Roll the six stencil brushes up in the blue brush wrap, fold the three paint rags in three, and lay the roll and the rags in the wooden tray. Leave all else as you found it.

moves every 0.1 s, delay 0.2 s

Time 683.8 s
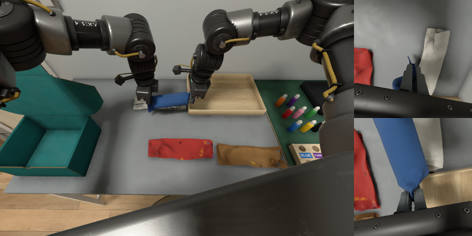C555 R514617357483598509495490599007e583532343 L470618355494599511507489599006e428526314 E486555

B501500496
R500500500 B501500496
B501500495
B501500494
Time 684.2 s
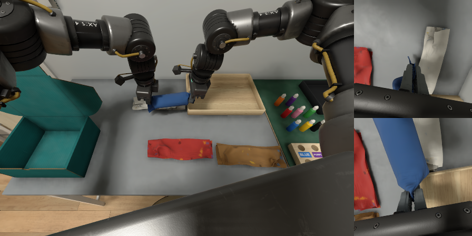C555 R514617357483598509495490599007e583532343 L470618355494599511507489599006e428526314 E486555

B501500494
B501500494
B501500493
B501500492
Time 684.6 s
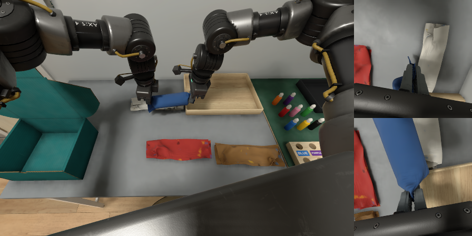C555 R514617357483598509495490599007e583532343 L470618355494599511507489599006e428526314 E486555

B501500492
B501500492
B501500492
B502500491
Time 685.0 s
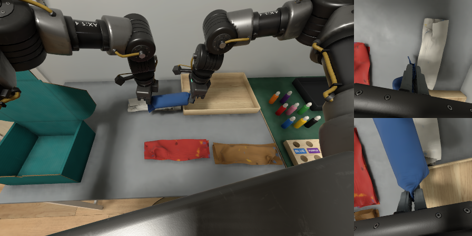C555 R514617357483598509495490599007e583532343 L470618355494599511507489599006e428526314 E486555

B502500491
B502500491
B501500491
B501500491
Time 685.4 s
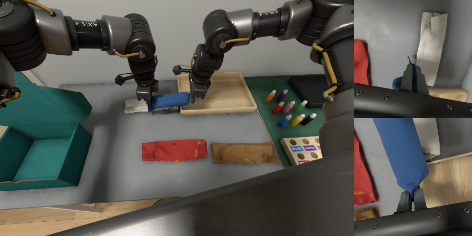C555 R514617357483598509495490599007e583532343 L470618355494599511506489599006e428526314 E486555

B501500491
B502500491
B502500492
B502500492
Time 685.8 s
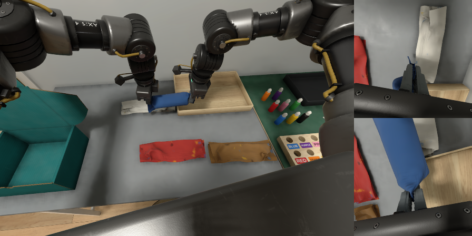C555 R514617357483598509495490599007e583532344 L470618355494599511506489599006e428526315 E486555

B501500492
B501500492
B501500493
B501500494
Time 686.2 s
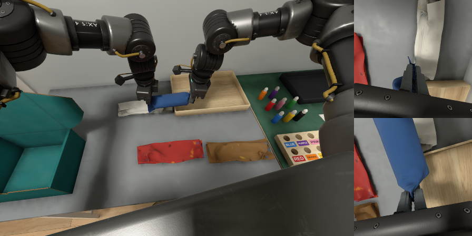C555 R514617357483598509495490599007e583532343 L470618355494599511506489599006e428526314 E486555

B501500494
B501500495
B501500495
B501500496
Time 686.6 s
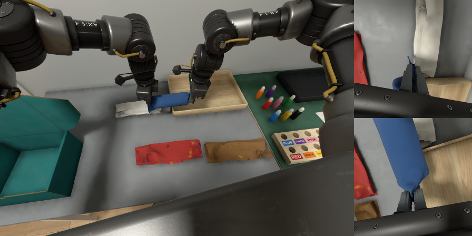C555 R514617357483598509495490599007e583532343 L470618355494599511506489599006e428526314 E486555

B500500497
B500500498
hold
B500500499
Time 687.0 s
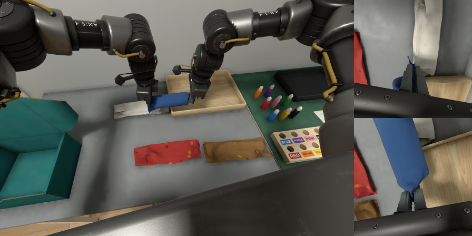C555 R514617357483598509495490599007e583532343 L470618355494599511506489599006e428526314 E486555

hold
hold
B501500499
B501500498
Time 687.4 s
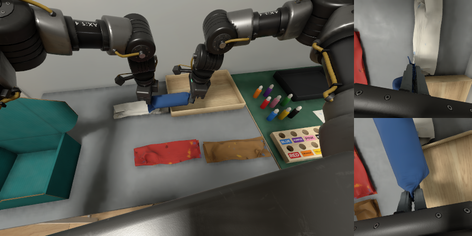C555 R514617357483598509495490599007e583532343 L470618355494599511506489599006e428526314 E486555

B501500497
B500500496
B500500495
B501500495
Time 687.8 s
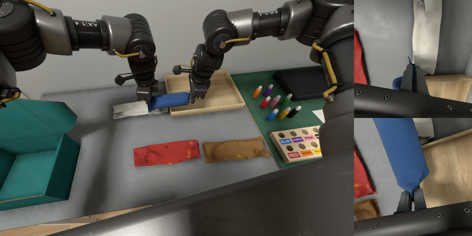C555 R514617357483598509495490599007e583532343 L470618355494599511506489599006e428526314 E486555

B501500494
B501500494
B501500493
B502500493
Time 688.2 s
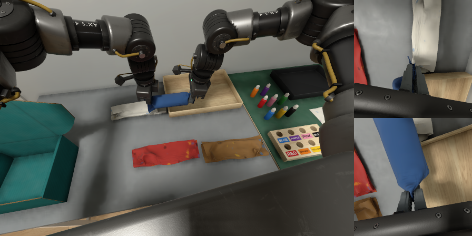C555 R514617357483598509495490599007e583532343 L470618355494599511506489599006e428526314 E486555

B501500492
B501500492
B501500492
B502500492
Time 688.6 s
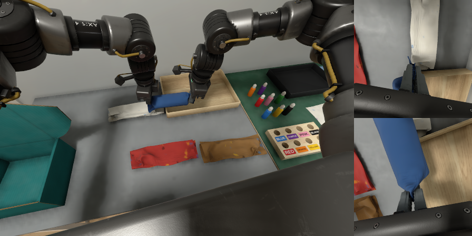C555 R514617357483598509495490599007e583532343 L470618355494599511506489599006e428526314 E486555

B502500491
B502500490
B501500491
B501500491
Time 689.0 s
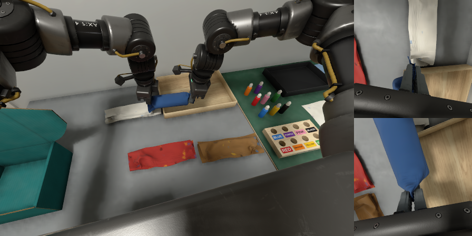C555 R514617357483598509495490599007e583532343 L470618355494599511506489599005e428526314 E486555

B501500491
B502500491
B502500492
B502500492
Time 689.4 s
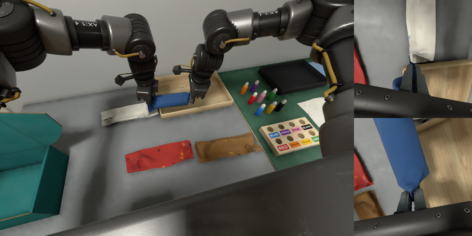C555 R514617357483598509495490599007e583532344 L470618355494599511506489599005e428526315 E486555

B501500492
B501500492
B501500493
B501500493
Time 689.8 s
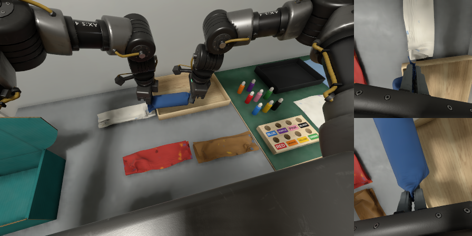C555 R514617357483598509495490599007e583532343 L470618355494599511506489599005e428526314 E486555

B501500494
B501500494
B501500495
B501500496
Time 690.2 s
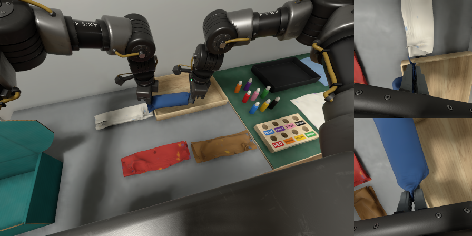C555 R514617357483598509495490599007e583532343 L470618355494599511506489599005e428526314 E486555

B501500497
B500500497
B500500497
hold
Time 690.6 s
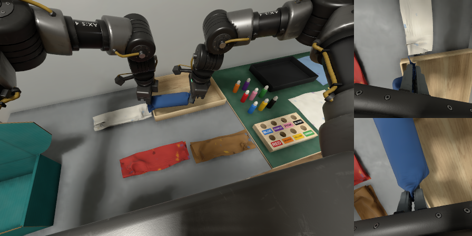C555 R514617357483598509495490599007e583532343 L470618355494599511506489599005e428526314 E486555

hold
hold
B500500499
hold
B501500498
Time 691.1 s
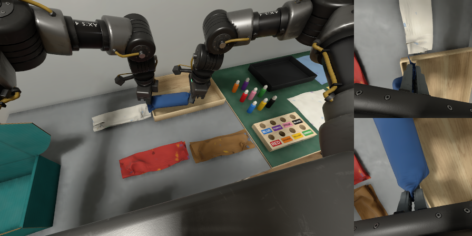C555 R514617357483598509495490599007e583532343 L470618355494599511506489599005e428526314 E486555

B501500497
B501500495
B501500495
B501500495
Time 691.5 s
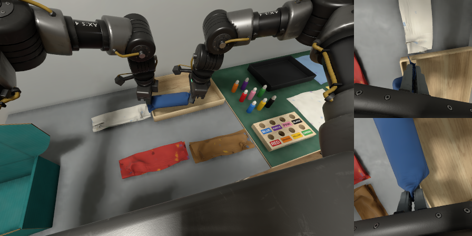C555 R514617357483598509495490599007e584532343 L470618355494599511506489599005e428526315 E486555

B501500494
B501500493
B501500493
B501500493
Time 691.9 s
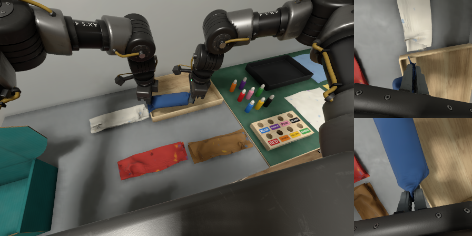C555 R514617357483598509495490599007e584532343 L470618355494599511506489599005e428526315 E486555

B501500492
B501500491
B501500491
B502500492
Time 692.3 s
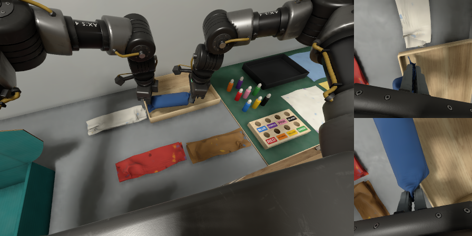C555 R514617357483598509495490599007e584532343 L470618355494599511506489599005e428526315 E486555

B502500492
B502500491
B501500491
B501500491
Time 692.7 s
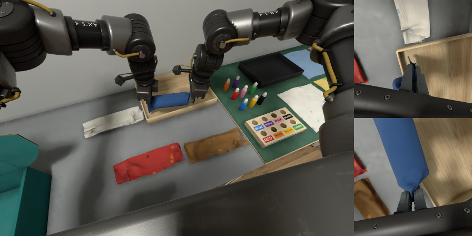C555 R514617357483598509495490599007e584532343 L470618355494599511506489599005e428526315 E486555

B501500491
B502500491
B502500491
B502500492
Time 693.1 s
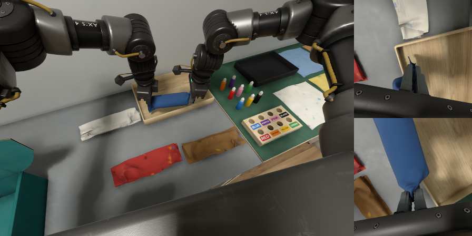C555 R514617357483598509495490599007e584532343 L470618355494599511506489599005e428526315 E486555

B501500492
B501500493
B501500493
B501500493
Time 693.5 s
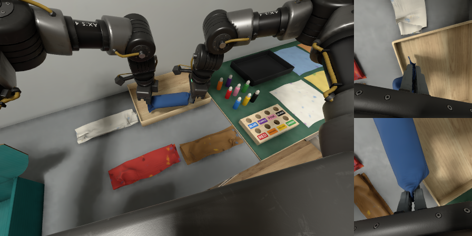C555 R514617357483598509495490599007e584532343 L470618355494599511506489599005e428526314 E486555

B501500494
B501500495
B501500495
L500500500500501500500 B501500495
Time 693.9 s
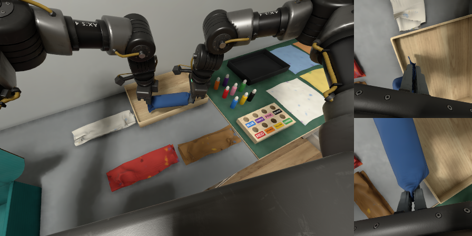C555 R514617357483598509495490599006e584532343 L470618355494599511506489599005e428526314 E486555

B501500496
L500500500
B500500499
B500500499
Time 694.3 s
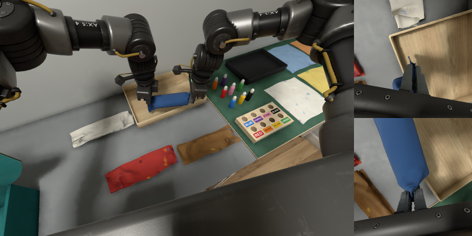C555 R514617357483598509494490599006e583532343 L470618355494599511507489599005e428526314 E486555

hold
B500500499
B500500497
B501500495
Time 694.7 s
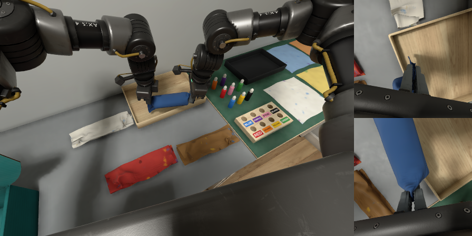C555 R514617357483598509494490599006e583532343 L470618355494599511507489599005e428526314 E486555

B501500493
B501500492
B501500492
B502500493
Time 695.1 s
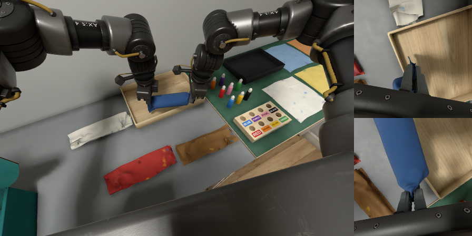C555 R514617357483598509494490599006e584532343 L470618355494599511507489599005e428526315 E486555

B502500493
B501500494
B500500496
L500499499
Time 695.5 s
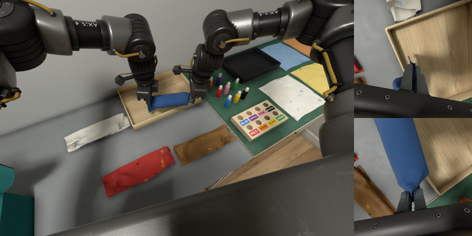C555 R514617357483598509494490599006e584532343 L470618355494599511507489599005e428526314 E486555

hold
hold
hold
hold
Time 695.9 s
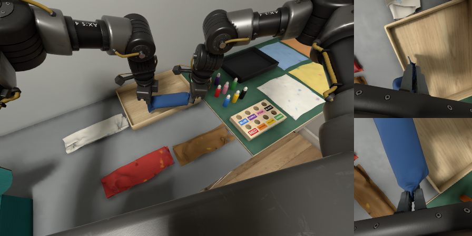C555 R514617357483598509494489599006e583532344 L470618355494599511507489599005e428526314 E486555

hold
hold
R498500504501499500500 L498500502501499500500
R496500509502497500500 L497500504502498500500
R494500514503496500500 L495500506503496500500
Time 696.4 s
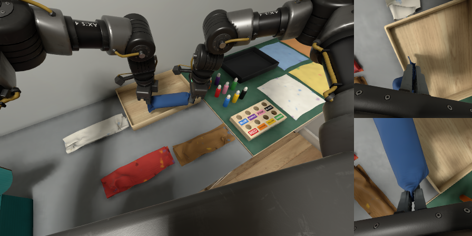C555 R514617358483598510494489599006e583532344 L470618356494599511507489599005e428526314 E486555

R492500517503495500500 L493500508503495500500
R490500521504493501500 L491500510504493499500
R489500524505492501500 L490500512505492499500
R488501527506491501500 L490500513506492499500
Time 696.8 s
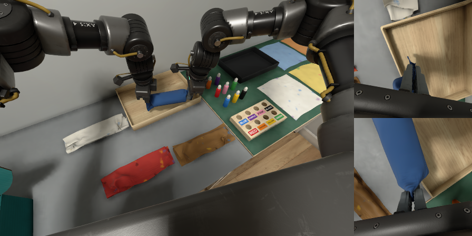C555 R511618365482598512486485598006e580533344 L467618359493599515499485599005e426527314 E486555

R487502529506490501500 L489501514506491500500
R486504529506490501500 L489503514506491500500
R485504529506491502500e488502502 L490505514507490501500
R485505528507491502500 L490505514507490501500
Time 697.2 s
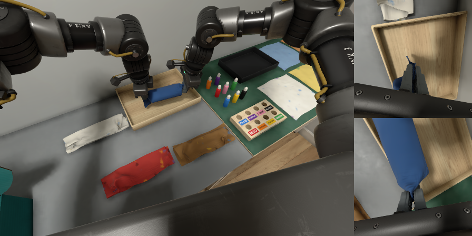C555 R506619376478596517474478594006e576535345 L463619364492597522487477597005e424529315 E486555

R485505529507490502500 L490506514507491501500
R485507528507491502500 L490507515507491500500
R486508527507492502500 L490509515507492500500
R487510524506494502500 L490509515506493501500
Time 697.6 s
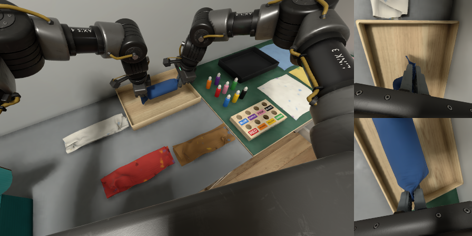C555 R500621388473594522463469587006e570536346 L459621370488595529475469592005e424532315 E486555

R488509521505495502500 L491509513505495501500
R490509517504496501500 L493508511504496501500
R492507515504497501500 L494507510504497501500
R494505512503498501500 L495506508503498500500
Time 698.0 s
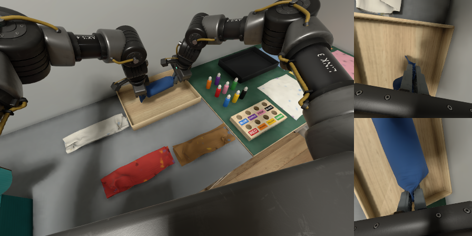C555 R495625396470592526457463582006e565541347 L455625376485593535469462587005e424536316 E486555

R495504508503498501500 L496504506503498500500
R497502504 L498502503
hold
hold
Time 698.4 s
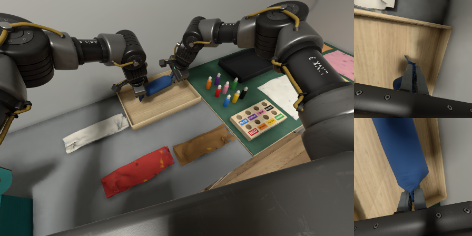C555 R493627400468591528455459579006e563543347 L454627378483591537466459585005e424538316 E486555

hold
hold
hold
R499502502 L498501502
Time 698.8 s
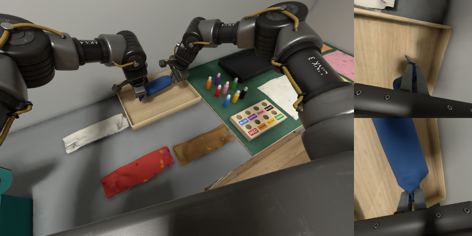C555 R493627400468590528455459579006e563543347 L454627378483591537466459585005e424538316 E486555

R498505505 L497504505
R496508508501500500500 L495507508501500500500
R494509510502500501500 L494509509
R493510511 L493510510502500501500e504505501
